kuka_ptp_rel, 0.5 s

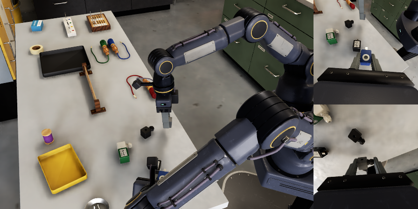R joints -45 68 -10 47 1 81 26, 487 178 56, -12 4 -99, 25 -97 -7, 47. L joints 41 36 -9 73 30 95 45, 422 417 58, 7 -80 -59, -99 -12 5, 30. Torso joints 452. Camera 286 889 764, 24 -72 -66, -95 -33 1

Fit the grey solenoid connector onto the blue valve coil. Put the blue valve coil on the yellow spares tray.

R: PTP_REL {A1 4.04, A2 -15.12, A3 -0.85, A4 17.83, A5 9.15, A6 -15.18, A7 3.00}
R: GRIP(37.1)
L: PTP_REL {A1 -7.41, A2 -11.79, A3 -0.52, A4 18.53, A5 8.29, A6 -9.44, A7 19.13}
L: GRIP(0.0)
